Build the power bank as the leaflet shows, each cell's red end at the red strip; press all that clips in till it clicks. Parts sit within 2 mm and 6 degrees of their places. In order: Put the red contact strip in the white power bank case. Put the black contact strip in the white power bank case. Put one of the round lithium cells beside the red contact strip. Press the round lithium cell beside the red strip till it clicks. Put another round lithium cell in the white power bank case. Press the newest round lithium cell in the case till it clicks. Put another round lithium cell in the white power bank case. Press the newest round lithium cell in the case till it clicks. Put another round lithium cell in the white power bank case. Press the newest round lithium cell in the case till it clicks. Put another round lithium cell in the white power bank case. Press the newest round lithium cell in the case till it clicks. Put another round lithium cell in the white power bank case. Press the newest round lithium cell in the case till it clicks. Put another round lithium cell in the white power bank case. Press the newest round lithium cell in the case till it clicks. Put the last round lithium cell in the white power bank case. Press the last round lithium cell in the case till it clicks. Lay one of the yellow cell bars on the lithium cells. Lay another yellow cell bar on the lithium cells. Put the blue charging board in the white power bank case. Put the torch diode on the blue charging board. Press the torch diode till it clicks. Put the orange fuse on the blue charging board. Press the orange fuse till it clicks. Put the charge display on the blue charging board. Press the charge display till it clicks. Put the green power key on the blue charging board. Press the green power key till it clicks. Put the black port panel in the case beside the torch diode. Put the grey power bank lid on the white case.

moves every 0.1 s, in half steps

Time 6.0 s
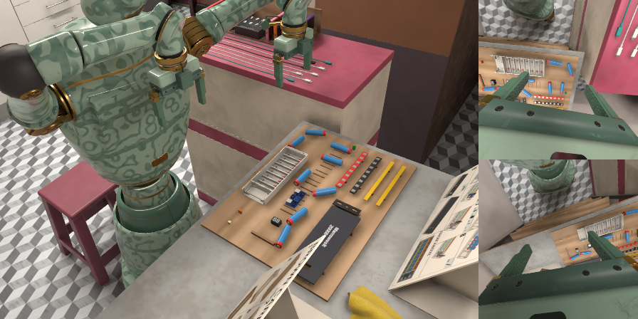C541 R454643453500600500571500570110e396584408 L524657509499600500572500570110e516614579

hold
B502502502
B506507507
R502500501 L502500501 B511514512
B516520517
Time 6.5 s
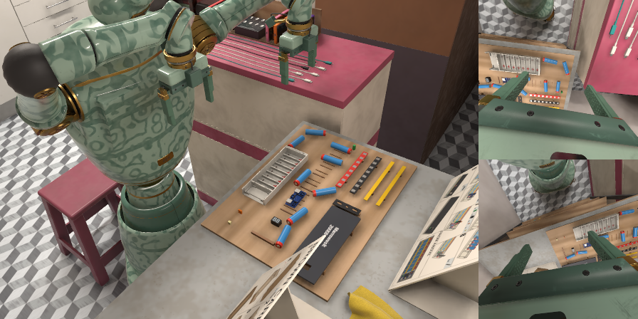C541 R459643454501600500570499572110e402584408 L527656512499600500570500571110e519614582

B520524522
B521526524
B521526523
B520525521
B516521518
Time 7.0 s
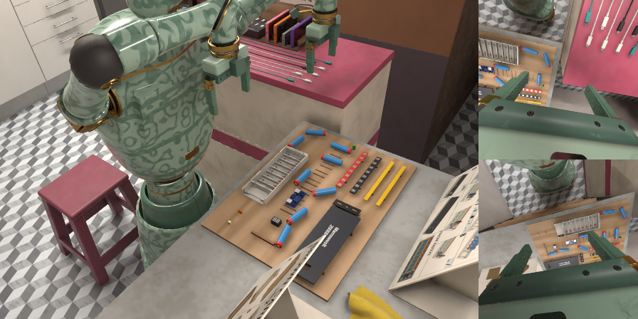C541 R482643462500600500563500578110e429584412 L546657526499600500564501577110e530614595

B512515514
B507507507
hold
hold
hold
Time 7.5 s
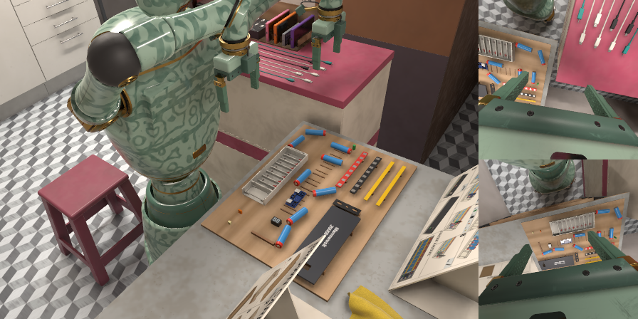C541 R488643465500600500561500579110e437584413 L550657530499600500562500579110e533614599

hold
hold
hold
hold
hold
L500498500500498500460
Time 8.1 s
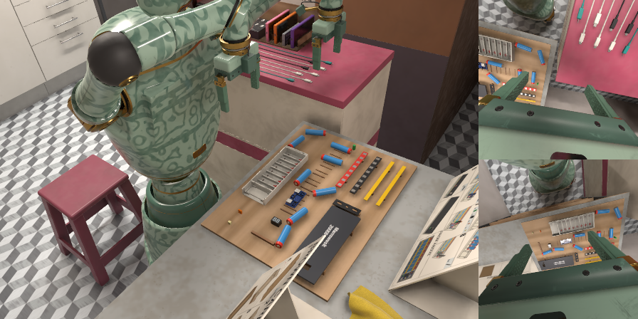C541 R488643465500600500561500579110e437584413 L550657530499600500562500579110e533614599

L501492490500492500460
L505486477500482500460e511488478
L513488447500460500460e525482453
L522496419498438499463
L527500402498424499500
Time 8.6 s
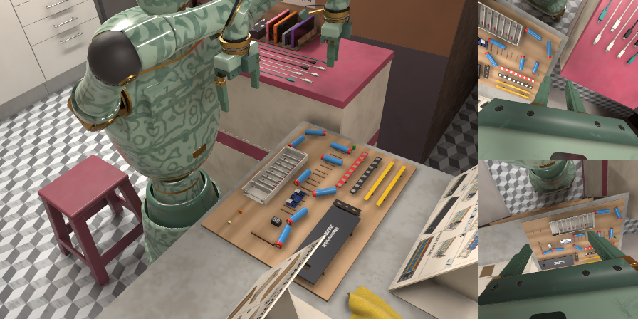C541 R489643465500600500561500579110e437584413 L553655519499600500535500594028e538609588

L527500395499416497500
L528498393499416497500e516460398
L529500396497416497500e514476397
L530508394497414497500
L529520396496416499500
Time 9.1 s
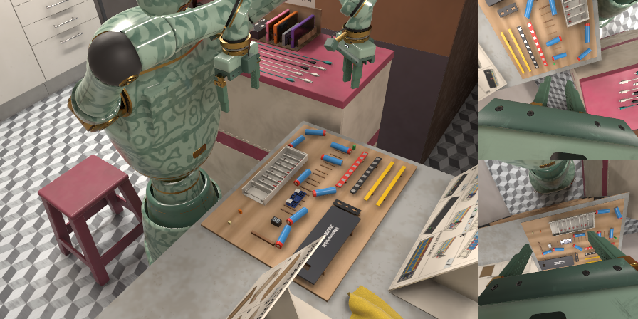C541 R489643465500600500561500579110e437584413 L562656490499600501456499590028e542598558

L525544409496428499500
L521568427499442497500
L514580456499464497500
L507582483497486497500
L503582497
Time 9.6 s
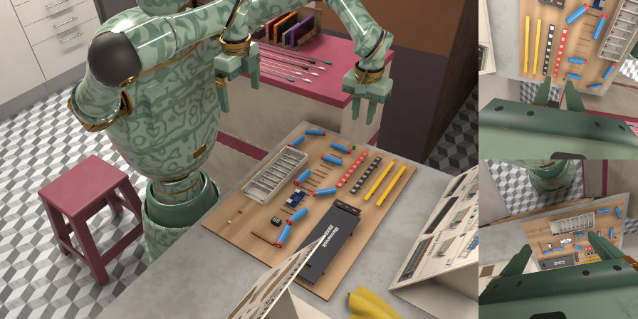C541 R489643465500600500561500579110e437584413 L566674473499600501421499562028e544604540

L501582503
L499584502
L500584500
L500580500
L500574500
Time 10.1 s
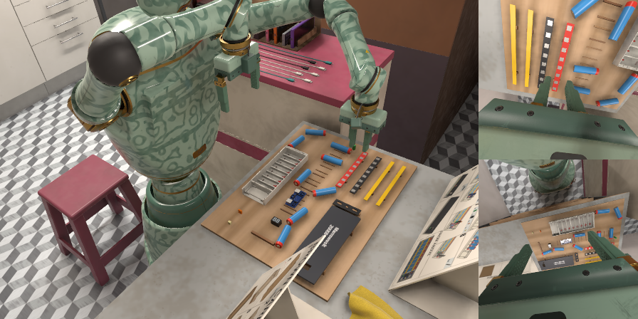C541 R488643465500600500561500579110e437584413 L566697473500600500421500562028e547615538

L499554502
L499528502
L499510502
L500502500500500500500
hold
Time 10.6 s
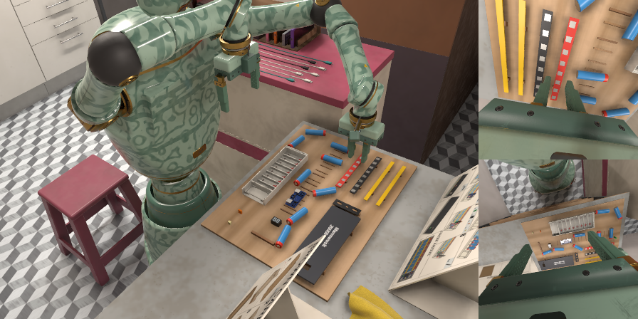C541 R488643465500600500561500579110e437584413 L566706474500600500421500562028e548620536

hold
hold
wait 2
L497496501
hold
hold
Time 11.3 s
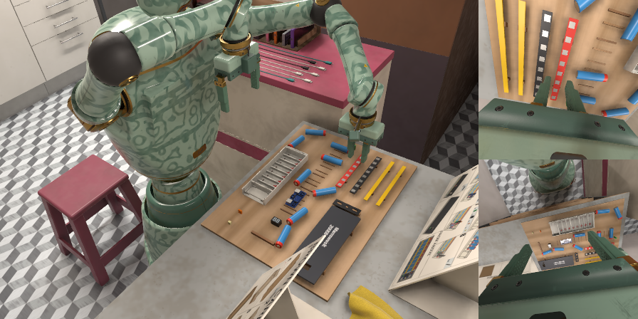C541 R488643465500600500561500579110e437584413 L566705474500600500421500562028e548620537

hold
L503504505
L503512509
L501524509
L499534504
L500528500e501512492
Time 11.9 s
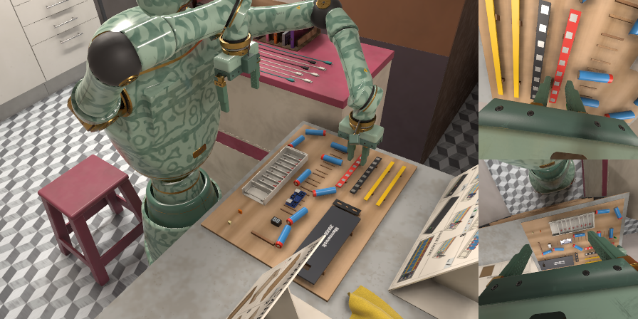C541 R488643465500600500561500579110e437584413 L566711475500600500421500562028e549623537

L500516500e499504496
Le500502500
hold
hold
L498500499
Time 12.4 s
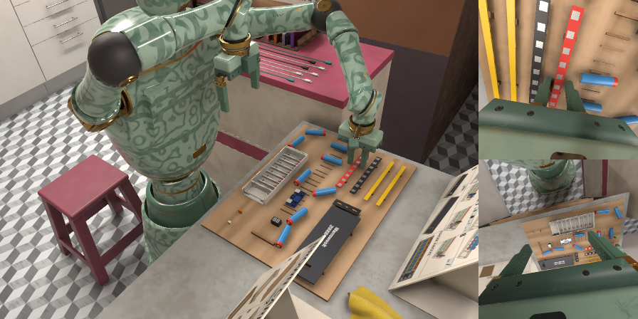C541 R488643465500600500561500579110e437584413 L567713475500600500421500562028e549623536

L498500499500498500478
hold
L500498500500500500500
hold
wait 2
R499498502500500500460 L499484502
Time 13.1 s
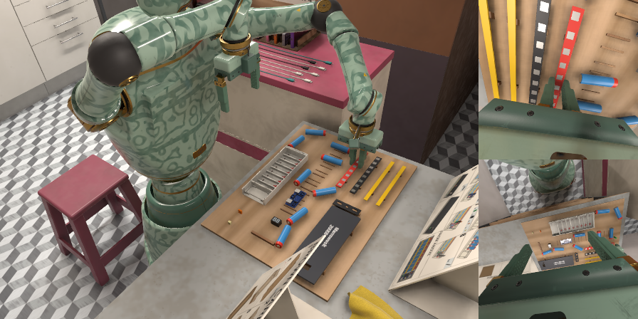C541 R488643465500600500561500579110e437584413 L566713475500600500421500561015e549624536

R499500502500500500460 L499464502
R498500499500500500460 L497438501
R498500499500500500460 L497416501
R500500500501500498467 L499406502
R504500499503498497500 L497402501
